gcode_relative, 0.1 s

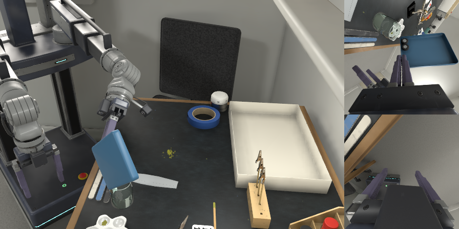R 687 -223 771, 0 0 -100, 0 -100 0, 80. L 811 -102 897, 55 -69 -47, 69 6 72, 2. Camera 1373 -351 1410, -64 53 -56, 64 77 0

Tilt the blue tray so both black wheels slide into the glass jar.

T2 G91 G1 X0.6 Y0.4 Z0.7 A-0.8 B0.9 C0.7 S0.2
